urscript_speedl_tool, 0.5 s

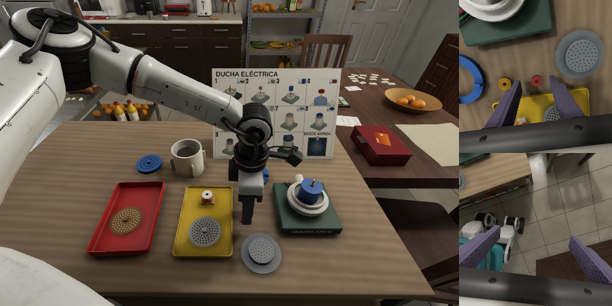R 391 105 -24, 0 100 0, 89 0 -45, 128. L 44 466 316, 0 100 0, -5 0 -100, 52. Base. Head 27 41. Camera 509, 0 66 76, 100 0 0

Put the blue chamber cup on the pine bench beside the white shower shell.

speedl(in_tool([0.000, 0.000, 0.000, 0.00, 0.00, 0.00]), a=5) # right
rq_move(0) # right
speedl(in_tool([0.147, -0.033, -0.176, 0.00, 0.00, -0.22]), a=5) # left
rq_move(151) # left
set_base([0.000, 0.000, 0.000])
set_head([0.00, 0.00])
